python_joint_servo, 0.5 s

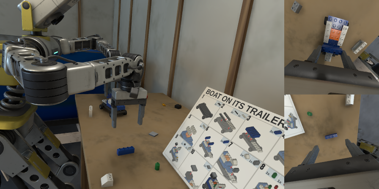R joints 82 65 -78 113 89 -95 124, 400 -286 128, 0 0 -100, -97 -24 0, 86. L joints 101 45 -105 120 93 -80 8, 370 154 104, 0 0 -100, -91 -41 0, 62. Torso joints 332. Base. Camera 301 -930 419, 21 94 -27, 98 -19 9
right.servo_j([1.434, 1.139, -1.369, 1.975, 1.550, -1.664, 2.156])
right.gripper.move(0.086)
left.servo_j([1.761, 0.787, -1.835, 2.095, 1.620, -1.396, 0.138])
left.gripper.move(0.062)
torso.move(0.332)
base.move(0.000, 0.000, 0.000)

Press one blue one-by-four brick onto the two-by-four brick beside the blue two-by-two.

left.servo_j([1.722, 0.769, -1.853, 2.083, 1.575, -1.368, 0.150])
left.gripper.move(0.052)
